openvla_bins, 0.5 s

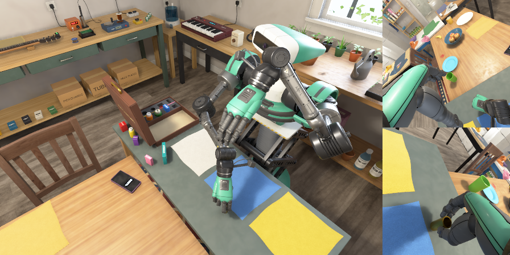R 142 316 950, 3 73 68, -12 68 -73, 19, tips 16 29 124, 23 61 125, 6 64 125, -9 40 60, -21 39 54. L 128 2 683, 3 73 68, 78 -44 44, 96, tips 15 12 123, 21 -106 124, 4 -106 125, -13 -107 122, -28 -104 102. Base. Camera 1717, -4 -73 -68

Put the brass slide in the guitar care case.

128 121 122 128 128 128 11 128 129 128 128 128 128 128 128 128 127 129 127 128 129 126 128 128 128 128 128 128 255 128 128 128 128 128 128 128 128 128 128 128 128 128 128 128 128 128 128
